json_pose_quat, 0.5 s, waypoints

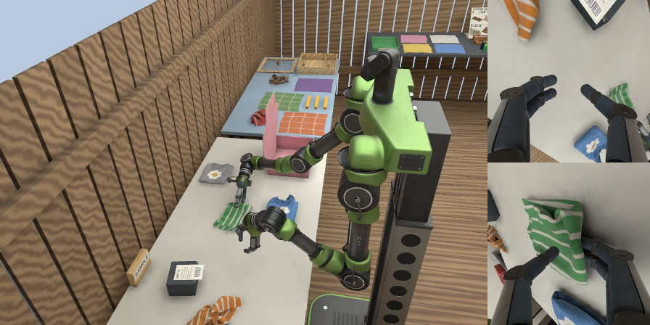R 623 -242 33, 9 62 -78, 2 -79 -62, 29, tips 0 -24 146, 12 22 147, -12 22 147. L 481 152 187, 34 0 -94, 71 -65 26, 36, tips 0 27 145, 12 -26 146, -12 -26 146. Base. Camera 152 1161 1299, 24 -79 -56, -97 -24 -7
{"right": {"position": [0.623, -0.242, 0.033], "rotation": [0.327, -0.944, 0.003, -0.045], "gripper": 0.029, "thumb": [0.000, -0.024, 0.146], "index": [0.012, 0.022, 0.147], "middle": [-0.012, 0.022, 0.147]}, "left": {"position": [0.481, 0.152, 0.187], "rotation": [0.074, 0.895, 0.412, 0.157], "gripper": 0.036, "thumb": [0.000, 0.027, 0.145], "index": [0.012, -0.026, 0.146], "middle": [-0.012, -0.026, 0.146]}, "base": [0.000, 0.000, 0.000]}

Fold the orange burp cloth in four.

{"right": {"position": [0.624, -0.241, 0.036], "gripper": 0.039, "thumb": [0.000, -0.029, 0.146], "index": [0.012, 0.028, 0.147], "middle": [-0.012, 0.028, 0.147]}, "left": {"rotation": [0.074, 0.895, 0.412, 0.156], "thumb": [0.000, 0.028, 0.145]}}
